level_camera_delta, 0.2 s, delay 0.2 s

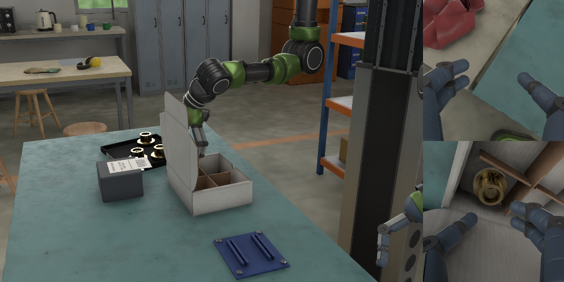R -78 465 1101, -10 96 -26, 84 -5 -54, 41, tips 0 -29 145, 12 29 147, -12 29 147. L 324 463 600, -50 71 -49, -73 -4 69, 62, tips 0 40 145, 12 -39 147, -12 -39 147. Base. Camera 562, 0 36 93, 100 1 0

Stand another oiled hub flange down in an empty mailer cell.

R500500506500501500505t500495501i500505500m500504500 L500500500500500500501t500500500i500500500m500500500 B500500500
